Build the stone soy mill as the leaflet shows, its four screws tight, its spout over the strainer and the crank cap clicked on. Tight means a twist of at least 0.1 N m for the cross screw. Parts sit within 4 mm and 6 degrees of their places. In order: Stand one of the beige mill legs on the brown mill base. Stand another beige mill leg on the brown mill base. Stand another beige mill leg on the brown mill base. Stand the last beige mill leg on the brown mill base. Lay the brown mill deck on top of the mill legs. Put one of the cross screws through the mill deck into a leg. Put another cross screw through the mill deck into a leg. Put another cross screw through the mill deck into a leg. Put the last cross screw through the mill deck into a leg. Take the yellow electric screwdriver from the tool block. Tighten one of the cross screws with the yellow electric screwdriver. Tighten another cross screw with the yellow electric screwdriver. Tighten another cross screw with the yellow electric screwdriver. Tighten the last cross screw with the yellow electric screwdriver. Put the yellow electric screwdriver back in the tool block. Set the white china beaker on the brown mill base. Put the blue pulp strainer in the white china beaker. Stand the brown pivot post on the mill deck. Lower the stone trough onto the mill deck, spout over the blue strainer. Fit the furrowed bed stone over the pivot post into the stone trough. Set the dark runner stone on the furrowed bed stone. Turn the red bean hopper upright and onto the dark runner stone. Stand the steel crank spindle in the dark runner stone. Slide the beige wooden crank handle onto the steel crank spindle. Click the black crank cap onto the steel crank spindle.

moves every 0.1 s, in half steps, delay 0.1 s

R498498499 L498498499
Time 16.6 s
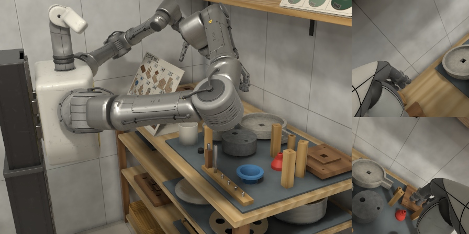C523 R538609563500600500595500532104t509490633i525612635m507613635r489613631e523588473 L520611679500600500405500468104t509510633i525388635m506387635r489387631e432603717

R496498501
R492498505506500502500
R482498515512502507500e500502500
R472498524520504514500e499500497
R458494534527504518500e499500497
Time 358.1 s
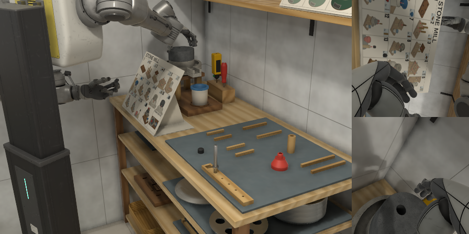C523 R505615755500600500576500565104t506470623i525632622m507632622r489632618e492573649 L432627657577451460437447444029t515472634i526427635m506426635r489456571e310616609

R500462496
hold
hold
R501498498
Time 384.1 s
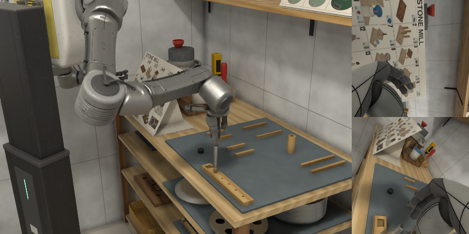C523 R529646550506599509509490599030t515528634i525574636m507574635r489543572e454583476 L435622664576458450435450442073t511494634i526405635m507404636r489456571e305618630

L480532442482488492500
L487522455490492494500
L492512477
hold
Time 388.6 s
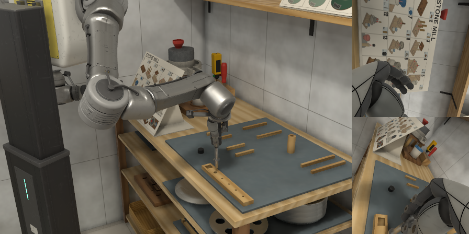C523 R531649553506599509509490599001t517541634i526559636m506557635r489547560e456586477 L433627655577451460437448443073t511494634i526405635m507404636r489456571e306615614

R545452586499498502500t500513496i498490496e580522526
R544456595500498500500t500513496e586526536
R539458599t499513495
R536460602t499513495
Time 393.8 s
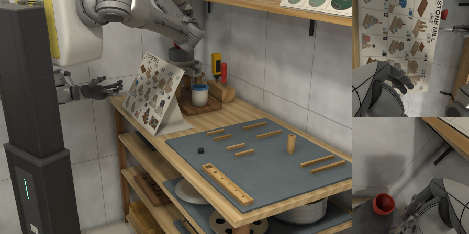C523 R511594745508599508532489594001t517541634i526558636m506557635r489547560e511578634 L433627655577451460437448443073t511494634i526405635m507404636r489456571e306615614

Rt497513495
R500498493t497513495
R501498491t496513495
Rt496513495
Rt496513496
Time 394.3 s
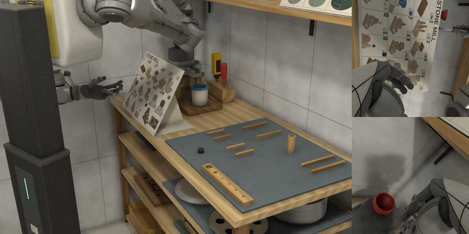C523 R511594744508599508532489594001t517541634i526558636m506557635r489547560e512578634 L433627655577451460437448443073t511494634i526405635m507404636r489456571e306615614

Rt496513496
Rt496513496
R499496497502500501500t496513495
R498496499t496513495
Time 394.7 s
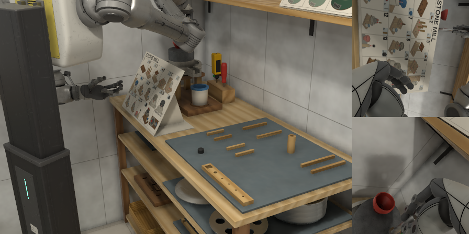C523 R511594744508599508532489594001t517541634i526558636m506557635r489547560e512578634 L433627655577451460437448443073t511494634i526405635m507404636r489456571e306615614

Rt496513495
Rt496513495
R499498497502500501500t496513495
Rt496513495
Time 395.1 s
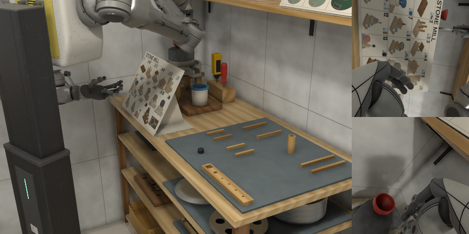C523 R511594744507599509532489594001t517541634i526558636m506557635r489547560e511578634 L433627655577451460437448443073t511494634i526405635m507404636r489456571e306615614

Rt496513496
R499496497t496513496
Rt496513496
R499500497t496513495
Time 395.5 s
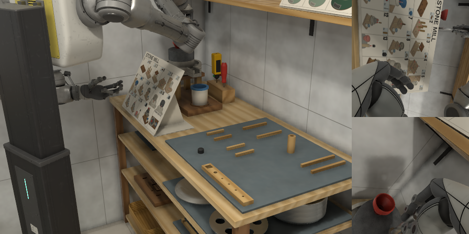C523 R511594744507599510532489594001t517541634i526558636m506557635r489547560e511579634 L433627655577451460437448443073t511494634i526405635m507404636r489456571e306615614

R502504497t496513495
R502508497t496513495
R499508497t496513495
R499508497t496513495
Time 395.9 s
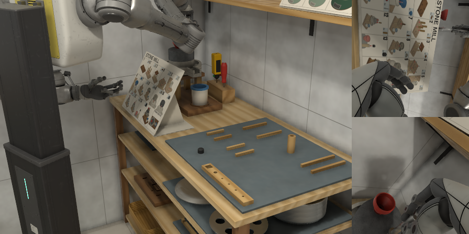C523 R511595744507599510532489594001t517541634i526558636m506557635r489547560e511579633 L433627655577451460437448443073t511494634i526405635m507404636r489456571e306615614

R499508497t496513495
R500508496t496513496
R499508497t496513496
R499508497t496513496
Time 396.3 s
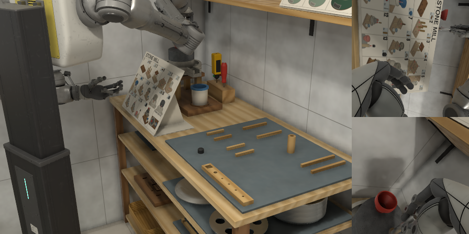C523 R511597744507599510532489594001t517541634i526558636m506557635r489547560e511580633 L433627655577451460437448443073t511494634i526405635m507404636r489456571e306615614

R499508497t496513495
R500508496t496513495
R500508496t496513495
R499506497t495513495
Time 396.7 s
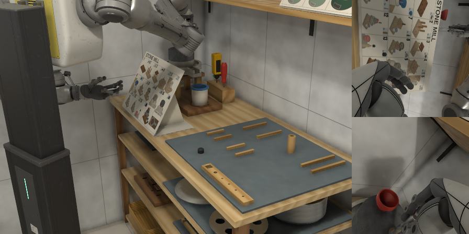C523 R511599744507599510532489594001t517541634i526558636m506557635r489547560e511581633 L433627655577451460437448443073t511494634i526405635m507404636r489456571e306615614

R499506497t495513495
R498506496t495513495
R498508496t495513496
R499504497t495513496
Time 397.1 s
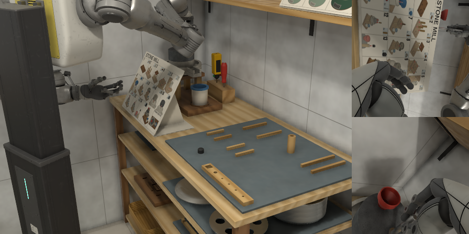C523 R511602744507599510532489594001t517541634i526558636m506557635r489547560e510583632 L433627655577451460437448443073t511494634i526405635m507404636r489456571e306615614

Rt495513496
Rt495513496
Rt495513496
Rt496512496i497491496
Rt498505498i498496498m500499499
Rt500500499i500501500m500501500
Rt500499500
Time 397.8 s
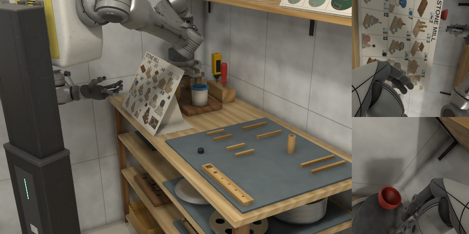C523 R511602744507599510532488594002t517540634i526558635m506557634r489547560e510583632 L433627655577451460437448443073t511494634i526405635m507404636r489456571e306615614

R500500496m500501500
Rt500499500i500501500m500501500
Rt500499500i500502500m500502500
Rt499495499i500506499m500508500r500499502
R499496497t499492500i500512499m500513500r500498505
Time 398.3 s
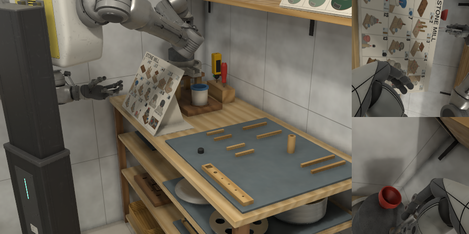C523 R511602744507599510532489594006t516538634i527561636m506559634r489547560e510583632 L433627655577451460437448443073t511494634i526405635m507404636r489456571e306615614

R499478497i499510499r500497507
R499452497t500499501i499503501m501502501r500498507
R495440485501502498500t500498501i499501501m501501501r500499505
R488444470t499496500i500503501m500504501r500500504
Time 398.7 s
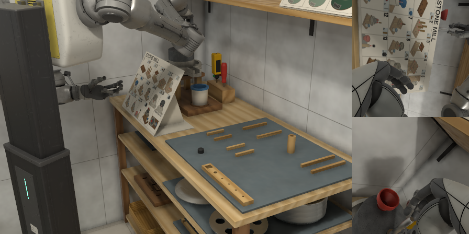C523 R511598744507599510532488594024t515531634i526571635m506571635r489544567e511581633 L433627655577451460437448443073t511494634i526405635m507404636r489456571e306615614

R481464441504504498500t499491500i500508500m500509500
R482484411506508497500t499491500i500509500m500510500e527540446
R490502390508510498500t499493500e529554427
R501510383507512500500m500503500
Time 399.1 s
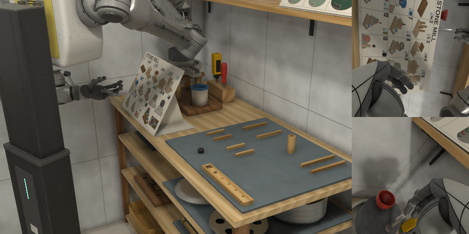C523 R508590734509599513535485592037t514524635i526577636m507578635r489544571e514584627 L432627655577450460437448443073t511494634i526405635m507404636r489456571e306615614

R513516385504512500500
R523518389504514500500
R531520391504514500500
R538520390504514500500
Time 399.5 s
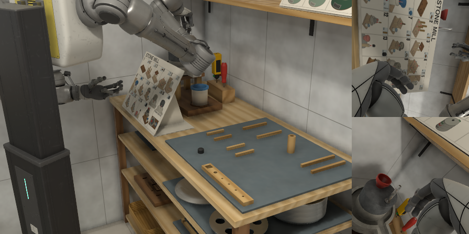C523 R511593708512598519544478587043t514521634i526580636m507581635r489544571e520599604 L433627655577451460437448443073t511494634i526405635m507404636r489456571e306615614

R545520394504516500500
R553522397506516501500e515528395
R556524400505516503500
R559522402503516502500
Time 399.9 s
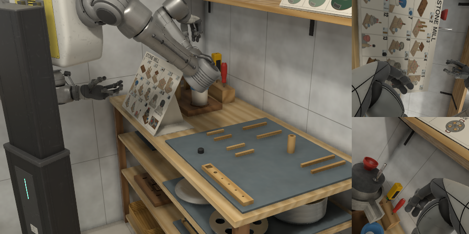C523 R519597689513597522552474582043t514521634i526580636m507581635r489544571e522604588 L433627655577451460437448443073t511494634i526405635m507404636r489456571e306615614

R561522406504516500500
R565524408504516500500
R567524409503516502500
R567524412503518502500e490500397
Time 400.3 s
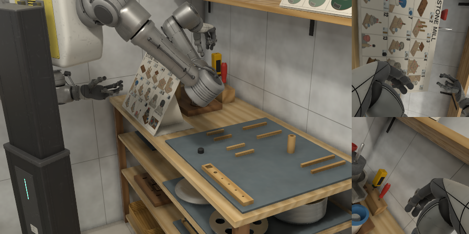C523 R534602667514596524562472573043t514521634i526580636m507581635r489544571e521609559 L433627655577451460437448443073t511494634i526405635m507404636r489456571e306615614

R568526415503518502500
R569526417503518502500
R571528418503518502500
R572530419503518502500
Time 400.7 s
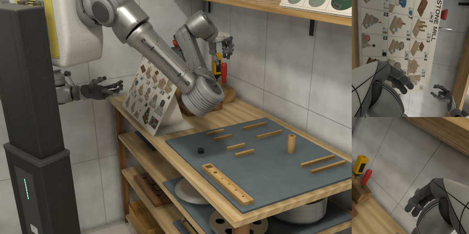C523 R547607651515596525570472565043t514521634i526580636m507581635r489544571e518608544 L433627655577451460437448443073t511494634i526405635m507404636r489456571e306615614

R572530419504518500500
R571532421504518500500
R570534423503518502500e473492443
R569536425502520504500e477492452
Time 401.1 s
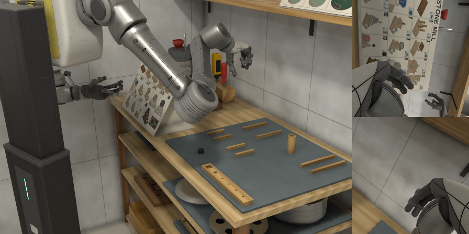C523 R563614635517595526578471555043t514521634i526580636m507581635r489544571e512607529 L433627655577451460437448443073t511494634i526405635m507404636r489456571e306615614

R571540426502520501500
R571542426502520501500
R568544426502520501500
R566548430502520501500
